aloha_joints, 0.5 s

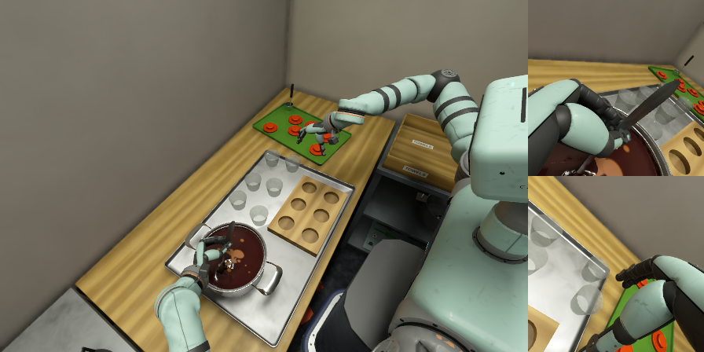R joints 86 78 -70 123 -143 84 -132, 516 -216 183, 0 0 -100, 100 0 0, 81, tips 13 -10 103, 18 89 104, 3 90 105. L joints 26 56 -9 103 124 -63 48, 497 205 147, -24 -89 -39, -97 19 14, 0, tips 12 -35 103, 17 -44 104, 2 -45 104. Torso joints 200. Base. Camera 218 365 772, 43 -49 -76, -76 -65 -2
[0.446, 0.974, -0.165, 1.789, 2.163, -1.103, 0.831, 0.00, 0.012, -0.035, 0.103, 0.017, -0.044, 0.104, 0.002, -0.045, 0.104, 1.496, 1.354, -1.219, 2.141, -2.504, 1.467, -2.311, 1.00, 0.013, -0.010, 0.103, 0.018, 0.089, 0.104, 0.003, 0.090, 0.105, 0.200, 0.000, 0.000, 0.000]

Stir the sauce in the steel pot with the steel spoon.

[0.646, 0.863, -0.354, 1.758, 1.935, -0.998, 0.979, 0.00, 0.014, -0.054, 0.093, 0.017, -0.027, 0.095, 0.004, -0.037, 0.099, 1.497, 1.356, -1.218, 2.148, -2.506, 1.470, -2.309, 1.00, 0.013, -0.010, 0.103, 0.018, 0.089, 0.104, 0.003, 0.090, 0.105, 0.200, 0.000, 0.000, 0.000]
